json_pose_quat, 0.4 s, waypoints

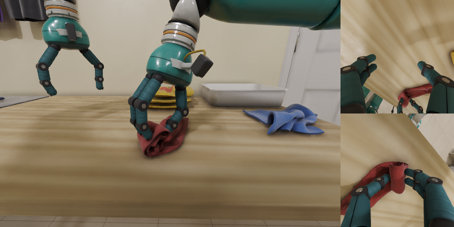R 435 25 818, -17 25 -95, -57 76 31, 30, tips 0 -24 146, 12 23 147, -12 23 146. L 561 237 883, 0 -1 -100, 72 -69 1, 91, tips 0 54 146, 12 -54 147, -12 -54 147. Base. Head 0 17. Camera 185 0 926, 96 0 -30, 0 -100 0
{"right": {"position": [0.435, 0.025, 0.818], "rotation": [0.044, 0.311, -0.938, -0.149], "gripper": 0.030, "thumb": [0.000, -0.024, 0.146], "index": [0.012, 0.023, 0.147], "middle": [-0.012, 0.023, 0.146]}, "left": {"position": [0.561, 0.237, 0.883], "rotation": [0.005, 0.920, 0.391, -0.001], "gripper": 0.091, "thumb": [0.000, 0.054, 0.146], "index": [0.012, -0.054, 0.147], "middle": [-0.012, -0.054, 0.147]}, "base": [0.000, 0.000, 0.000], "head": [0.000, 0.300]}

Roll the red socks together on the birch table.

{"right": {"position": [0.442, 0.015, 0.821], "rotation": [0.043, 0.314, -0.937, -0.146], "gripper": 0.033, "thumb": [0.000, -0.026, 0.146], "index": [0.012, 0.025, 0.147], "middle": [-0.012, 0.025, 0.146]}, "left": {"thumb": [0.000, 0.055, 0.146]}}
